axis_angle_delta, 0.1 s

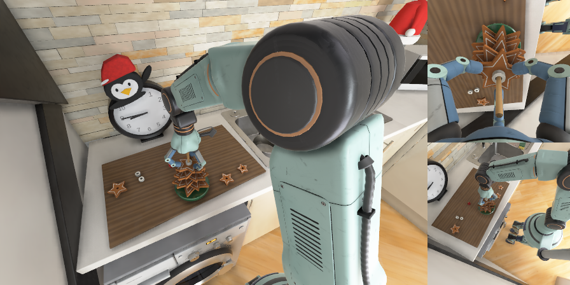R 445 46 1063, -1 0 -100, -77 64 1, 53, tips 0 -36 132, 27 16 132, -31 18 132. Base. Camera 45 170 1539, 64 -36 -68, -49 -87 0

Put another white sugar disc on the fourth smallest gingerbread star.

position: 0.0 0.0 2.1; gripper: 4.9; thumb: 0.0 0.3 0.0; index: 0.1 0.1 0.0; middle: 0.2 -0.1 0.0
base: 0.0 0.0 0.0
